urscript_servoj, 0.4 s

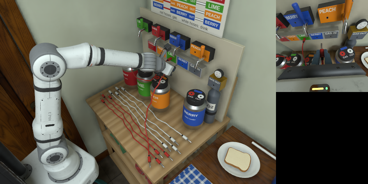R joints 29 13 104 57 21 120, 653 -247 371, 79 -9 -60, -20 -97 -12, 14. Torso joints 491. Base. Camera -83 -614 966, 57 47 -67, 56 -82 -9
servoj([0.5000, 0.2324, 1.8138, 0.9881, 0.3728, 2.0911])
rq_move(222)
set_torso([0.491])
set_base([0.000, 0.000, 0.0000])

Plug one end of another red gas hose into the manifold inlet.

servoj([0.5023, 0.4432, 1.7004, 1.1952, 0.2302, 1.9646])
rq_move(255)
set_base([0.000, 0.000, 0.0005])
